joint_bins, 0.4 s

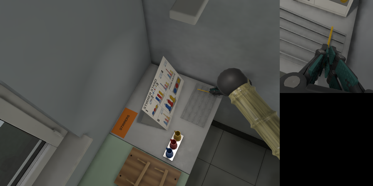R joints 100 28 -38 95 -61 63 32, 590 -727 66, 64 9 -77, 14 -99 0, 5. Torso joints 802. Base. Camera 528 32 1467, 33 -34 -88, -86 -49 -13

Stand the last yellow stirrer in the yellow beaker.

149 129 132 147 125 116 178 0 128 128 128 128
